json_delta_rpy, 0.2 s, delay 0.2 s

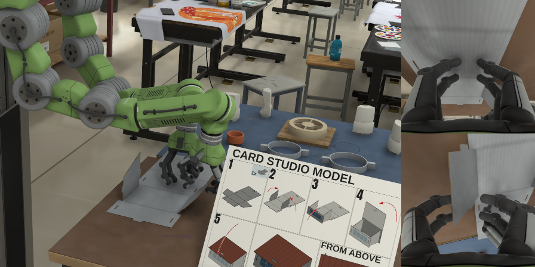R 558 -128 57, -12 13 -98, -96 25 15, 40, tips 18 -28 131, 18 28 130, -18 28 131, -18 -28 131. L 481 -52 19, -2 -25 -97, 99 -14 1, 27, tips 18 23 144, 18 -20 144, -18 -26 146, -18 26 146. Base. Camera 816 -1747 897, -15 91 -39, 98 19 7

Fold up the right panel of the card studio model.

{"right": {"position": {"x": -28.8, "y": -0.8, "z": 3.5}, "rotation": {"roll": 0.6, "pitch": 2.7, "yaw": 0.3}}, "left": {"grip": 0.30}}
